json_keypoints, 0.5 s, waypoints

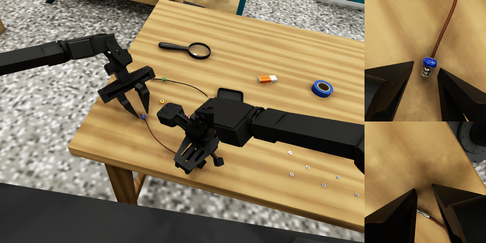R 297 -186 13, 6 -1 -100, -88 48 -6, 16. L 419 -15 14, -25 -43 -87, -66 73 -17, 25. Camera -13 -142 565, 61 1 -79, 13 -99 8
{"right": {"points": [289.4, -184.4, 132.7, 312.5, -194.6, 13.9, 280.6, -177.3, 11.8]}, "left": {"points": [449.8, 36.5, 118.5, 404.6, 2.0, 10.5, 434.2, -31.2, 18.1]}}

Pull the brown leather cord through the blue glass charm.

{"right": {"points": [284.6, -191.2, 156.3, 306.3, -203.3, 37.6, 274.6, -186.0, 35.5]}, "left": {"points": [446.4, 43.4, 139.2, 399.9, 9.8, 31.4, 429.6, -23.8, 38.6]}}
